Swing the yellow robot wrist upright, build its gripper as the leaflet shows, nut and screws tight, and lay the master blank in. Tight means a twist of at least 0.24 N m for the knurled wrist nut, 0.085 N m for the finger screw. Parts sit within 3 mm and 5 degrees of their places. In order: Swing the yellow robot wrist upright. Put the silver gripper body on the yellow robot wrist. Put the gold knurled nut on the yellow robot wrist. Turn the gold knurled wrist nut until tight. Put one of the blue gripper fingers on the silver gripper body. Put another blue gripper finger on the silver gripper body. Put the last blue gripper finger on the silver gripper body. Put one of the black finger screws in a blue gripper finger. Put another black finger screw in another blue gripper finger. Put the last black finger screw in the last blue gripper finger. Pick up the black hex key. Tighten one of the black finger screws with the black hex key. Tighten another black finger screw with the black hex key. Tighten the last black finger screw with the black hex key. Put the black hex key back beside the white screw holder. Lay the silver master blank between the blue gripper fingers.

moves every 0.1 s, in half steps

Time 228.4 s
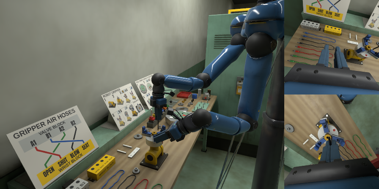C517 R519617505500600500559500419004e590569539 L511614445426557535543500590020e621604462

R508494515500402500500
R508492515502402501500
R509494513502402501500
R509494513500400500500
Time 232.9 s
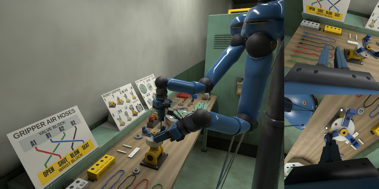C517 R523623513500600500405500469005e596577544 L511614445426557535543500590020e621604462

R498500499500614500500
R498500499500614500500
R500500500499614502500
R499500502499614502500
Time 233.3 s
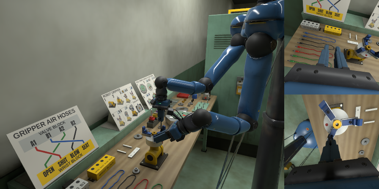C517 R523623513500600500415500553004e596577544 L511614445426557535543500590020e621604462

R499500502500606500500
R499500502500568500500
hold
hold
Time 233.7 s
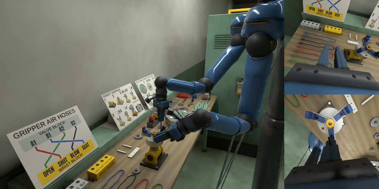C517 R523623514500600500443500582004e596577544 L511614445426557535543500590020e621604462

hold
R500492500
R500486500500492500500
R501486498500452500500
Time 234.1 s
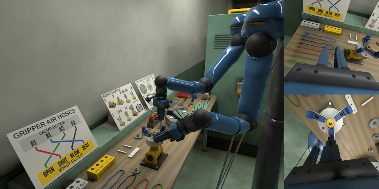C517 R523621514499600500437500578004e596577544 L511614445426557535543500590020e621604462

R503496499500408500500
R503500499500388500500
R503500499500384500500
R503498499500382500500
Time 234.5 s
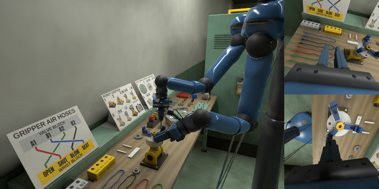C517 R523621513500600500400500505004e596577544 L511614445426557535543500590020e621604462

R504498500501382498500
R504500502501384498500
R502500501500384500500
R502500501500384500500
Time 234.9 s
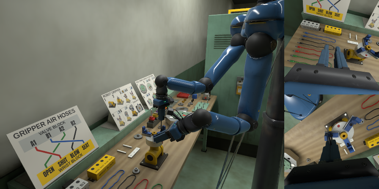C517 R524621513500600500433500426004e596577544 L511614445426557535543500590020e621604462

R501498503500382500500
R501498503500382500500
R501500503500384500500
R501500503500384500500
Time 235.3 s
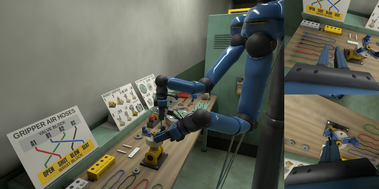C517 R524621514500600500515500401004e596577544 L511614445426557535543500590020e621604462

R499498502500384500500
R499498502500384500500
R499500502500382500500
R499500502500382500500
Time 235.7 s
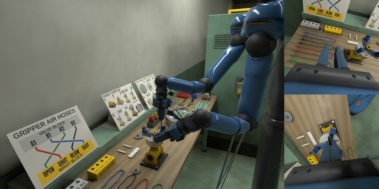C517 R524621514501600500587499450004e596577545 L511614445426557535543500590020e621604462

R497498501499384502500
R497498501499384502500
R500500500502382501500
R498500499502382501500
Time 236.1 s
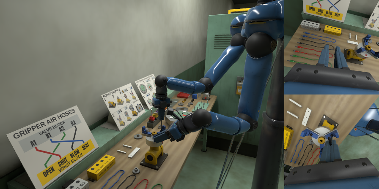C517 R523621514500600500593500536004e596577545 L511614445426557535543500590020e621604462

R498500499500384500500
R498498499500384500500
R501500498500392500500
R501502498500432500500
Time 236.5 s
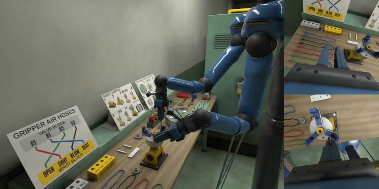C517 R523621514500600500539500592004e595577544 L511614445426557535543500590020e621604462

R500506500500476500500
R500508500
R500510500
R500506500500500500500
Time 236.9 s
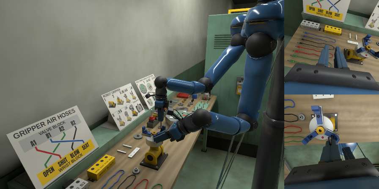C517 R523623514500600500535500594004e596577544 L511614445426557535543500590020e621604462

R502502501
hold
hold
R502500501500548500500
